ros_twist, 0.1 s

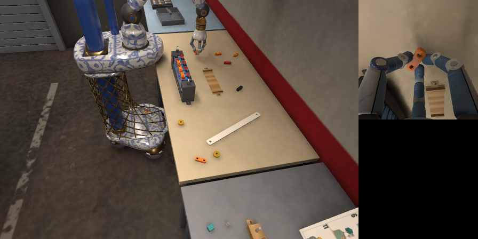R 446 -15 904, -1 1 -100, 76 -64 -1, 15, tips 0 -18 148, 11 9 145, -11 9 145. Base. Camera 72 -1174 1607, 15 64 -75, 98 -19 3

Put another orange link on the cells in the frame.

twist: {linear: {x: -0.138, y: -0.121, z: 0.154}, angular: {x: 0.13, y: 0.04, z: 0.63}}
gripper: {position: 0.000}
thumb: {thumb_x: 0.000, thumb_y: 0.000, thumb_z: 0.000}
index: {index_x: 0.000, index_y: 0.000, index_z: 0.000}
middle: {middle_x: 0.000, middle_y: 0.000, middle_z: 0.000}
cmd_vel: {linear: {x: 0.000, y: 0.000}, angular: {z: 0.00}}
